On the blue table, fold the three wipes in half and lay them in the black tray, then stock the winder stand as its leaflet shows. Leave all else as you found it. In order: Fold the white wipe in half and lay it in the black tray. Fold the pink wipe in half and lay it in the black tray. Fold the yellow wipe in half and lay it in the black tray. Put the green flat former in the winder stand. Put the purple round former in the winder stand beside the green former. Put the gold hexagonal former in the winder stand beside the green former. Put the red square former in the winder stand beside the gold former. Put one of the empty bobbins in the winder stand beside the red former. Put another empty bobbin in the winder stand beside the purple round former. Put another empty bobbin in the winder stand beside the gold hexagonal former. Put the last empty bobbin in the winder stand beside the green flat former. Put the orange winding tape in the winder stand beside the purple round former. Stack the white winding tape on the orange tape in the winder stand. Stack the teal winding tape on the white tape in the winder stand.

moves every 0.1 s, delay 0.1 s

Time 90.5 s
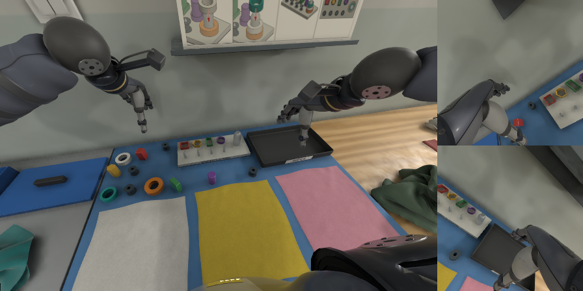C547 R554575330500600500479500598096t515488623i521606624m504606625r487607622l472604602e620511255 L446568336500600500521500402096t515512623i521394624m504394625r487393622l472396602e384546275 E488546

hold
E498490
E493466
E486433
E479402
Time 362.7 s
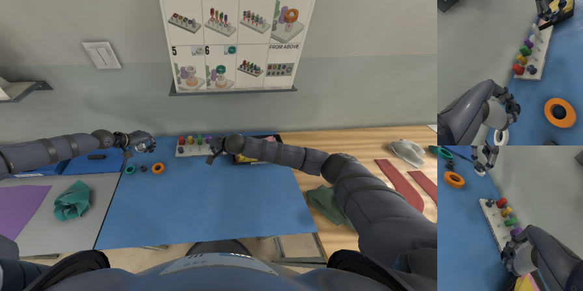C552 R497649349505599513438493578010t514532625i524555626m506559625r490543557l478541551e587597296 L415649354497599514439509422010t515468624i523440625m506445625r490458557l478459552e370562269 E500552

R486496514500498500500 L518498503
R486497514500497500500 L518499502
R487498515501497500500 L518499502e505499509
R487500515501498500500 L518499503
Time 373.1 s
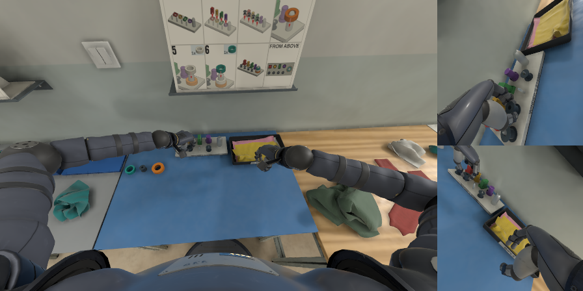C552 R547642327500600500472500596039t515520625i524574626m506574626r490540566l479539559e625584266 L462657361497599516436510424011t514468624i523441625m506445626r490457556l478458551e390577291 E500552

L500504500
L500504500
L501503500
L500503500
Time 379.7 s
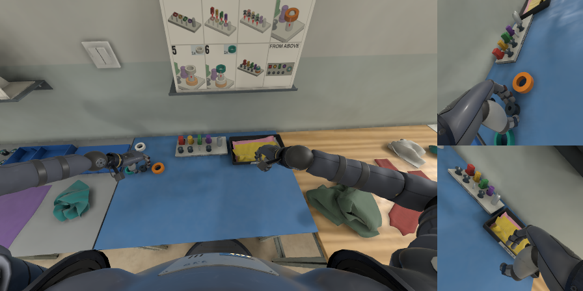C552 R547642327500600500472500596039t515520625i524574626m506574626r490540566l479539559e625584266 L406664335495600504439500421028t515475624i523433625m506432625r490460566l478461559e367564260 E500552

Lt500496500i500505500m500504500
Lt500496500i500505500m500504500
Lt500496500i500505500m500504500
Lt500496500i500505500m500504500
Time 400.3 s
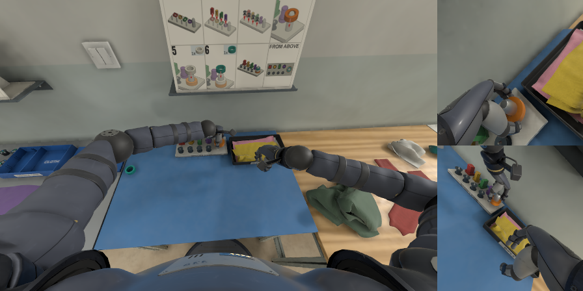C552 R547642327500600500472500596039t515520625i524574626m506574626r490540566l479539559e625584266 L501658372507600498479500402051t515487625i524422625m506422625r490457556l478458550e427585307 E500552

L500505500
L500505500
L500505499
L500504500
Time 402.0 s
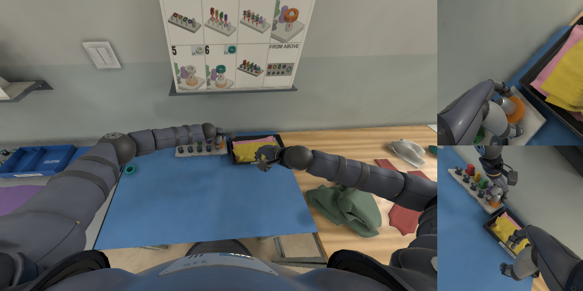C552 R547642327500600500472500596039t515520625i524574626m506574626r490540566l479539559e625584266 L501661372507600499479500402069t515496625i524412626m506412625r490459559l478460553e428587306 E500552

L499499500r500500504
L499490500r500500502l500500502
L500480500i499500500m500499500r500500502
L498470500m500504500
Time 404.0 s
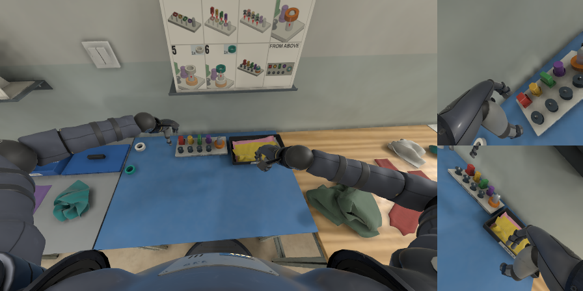C552 R547641327500600500472500596039t515520625i524574626m506574626r490540566l479539559e625584266 L440642367504600500491501400070t515495625i523411626m506411626r490459566l479461559e384571287 E500552

L459503499
L459505501500499500500
L459508502
L459509503
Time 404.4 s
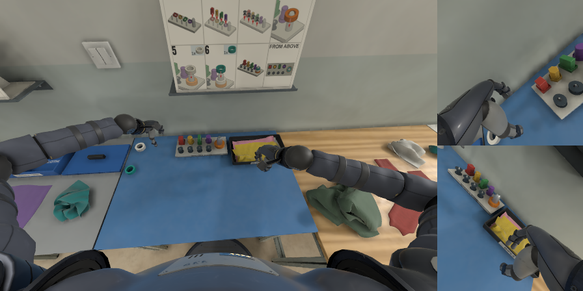C552 R547642327500600500472500596039t515520625i524574626m506574626r490540566l479539559e625584266 L421644367504600500492501400070t515495625i523411626m506411626r490459566l479461559e377569279 E500552

L459509503
L459509504
L460510504e498498498
L466513502
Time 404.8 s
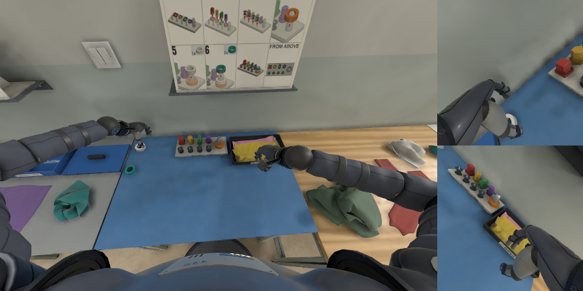C552 R547642327500600500472500596039t515520625i524574626m506574626r490540566l479539559e625584266 L403649369504600500492500400070t515495625i523411626m506411626r490459566l479461559e375569275 E500552

L472515502
L479515501
L486510501
L493505500
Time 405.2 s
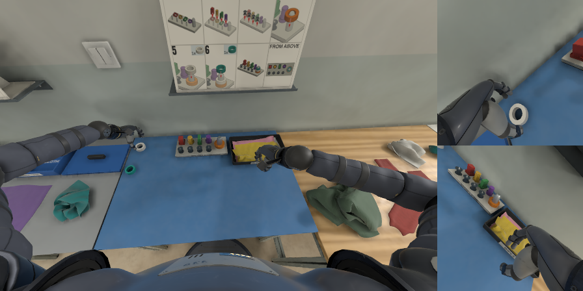C552 R547642327500600500472500596039t515520625i524574626m506574626r490540566l479539559e625584266 L392655370504600500493500400070t515495625i523411626m506411626r490459566l479461559e375571275 E500552

hold
hold
L501502500
L501505500
L500508499
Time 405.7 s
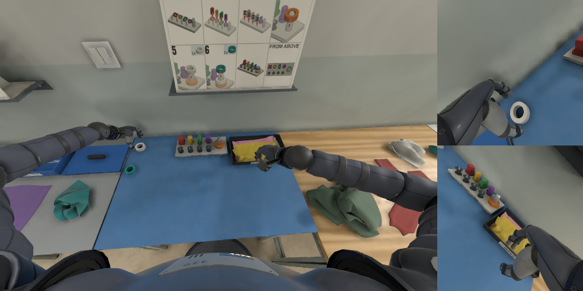C552 R547642327500600500472500596039t515520625i524574626m506574626r490540566l479539559e625584266 L390656370504600500493501400070t515495625i523411626m506411626r490459566l479461559e375572275 E500552

L500510499499500501500
L500510499
L500511499
L500510500500499500500
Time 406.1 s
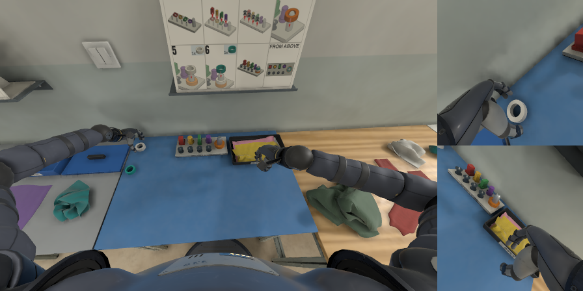C552 R547642327500600500472500596039t515520625i524574626m506574626r490540566l479539559e625584266 L391660369503600499492500400070t515495625i523411626m506411626r490459566l479461559e377574276 E500552

L500508500
L500506500
L500504500
L500502500
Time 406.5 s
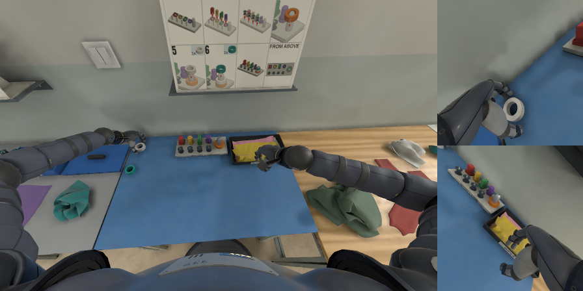C552 R547642327500600500472500596039t515520625i524574626m506574626r490540566l479539559e625584266 L391664369503600499493500400070t515495625i523411626m506411626r490459566l479461559e378576277 E500552

hold
hold
Lt500497500i500503500m500504500
Li500504500m500505500
Lt500497500i500504500m500505500
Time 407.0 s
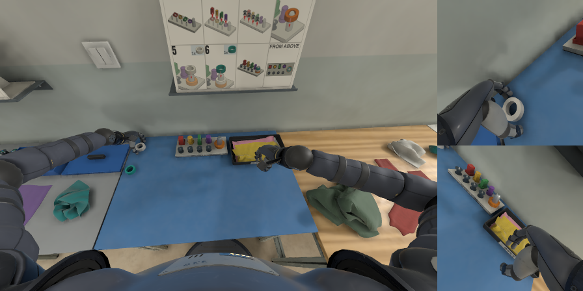C552 R547642327500600500472500596039t515520625i524574626m506574626r490540566l479539559e625584266 L391664369503600499493500400069t515495625i523412626m506411626r490459566l479461559e378576277 E500552

Lt500497500i500504500m500505500
Lt500497500i500504500m500505500
Lt500497500i500504500m500505500
Lt500496500i500505500m500506500
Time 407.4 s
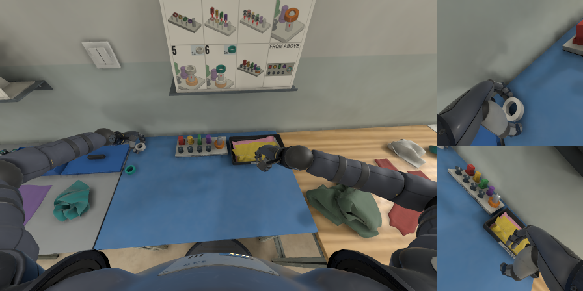C552 R547642327500600500472500596039t515520625i524574626m506574626r490540566l479539559e625584266 L391664369503600499493500400059t515491625i523417626m506418626r490459566l479461559e378576277 E500552

Lt500496500i500505500m500506500
Lt500496500i500505500m500506500
Lt500496500i500505500m500506500
Lt500501500i500505500m500501500
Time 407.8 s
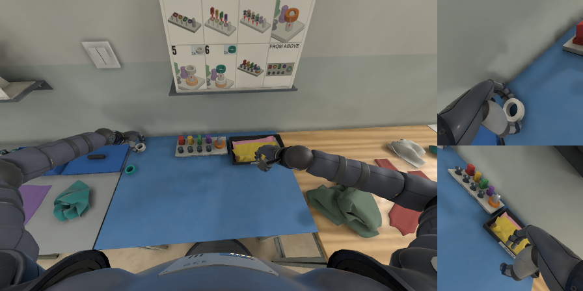C552 R547642327500600500472500596039t515520625i524574626m506574626r490540566l479539559e625584266 L391664369503600499493500400049t515487625i523423626m506424626r490459566l479461559e378576277 E500552

Li500506500m500500499
Lt500497500i500501500m500503499
Lt501489499i500502499m500506498r500500498l500500499
Lt501483498i500504499m500508498r500500497l500500497
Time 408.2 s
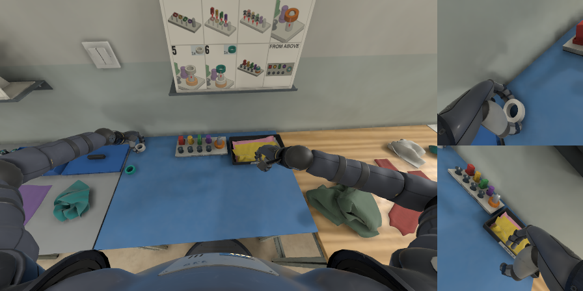C552 R547642327500600500472500596039t515520625i524574626m506574626r490540566l479539559e625584266 L391664369503600499493500400048t515489625i523427626m506426625r490459566l479461559e378576277 E500552

Lt501483498i500506499l501500497
Li499508499m500509498r500500497
Lr500500497l501499498
Ll500500498
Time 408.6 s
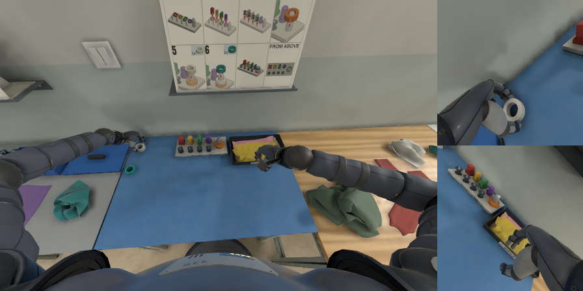C552 R547642327500600500472500596039t515520625i524574626m506574626r490540566l479539559e625584266 L391664369503600499493500400045t515486625i524426626m506427625r490459563l479461556e378576277 E500552

Lt501484498r500500497l500500498
Ll500500498
hold
Lr500499497l500499498
L500498499
L500490499
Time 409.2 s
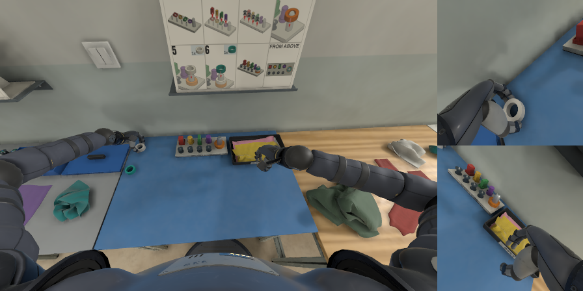C552 R547642327500600500472500596039t515520625i524574626m506574626r490540566l479539559e625584266 L391664369503600499493500400045t515486625i524426626m506427625r490459559l479460553e378576277 E500552

L502480498r500499498l500499499
L512473496
L522470494
L529470493e493484494
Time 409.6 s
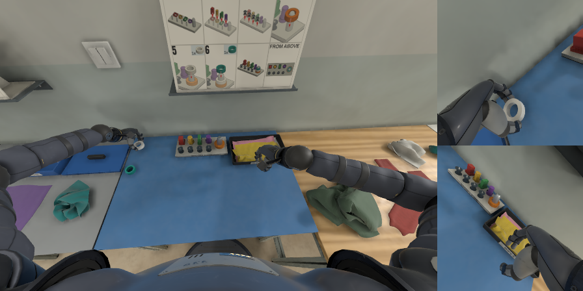C552 R547642327500600500472500596039t515520625i524574626m506574626r490540566l479539559e625584266 L393657368503600500493500400045t515486625i524426626m506427625r490458556l478459551e375572275 E500552

L534473493e496488497
L538481496500501500500e501493504
L540489499500502500500
L543494501499502499500
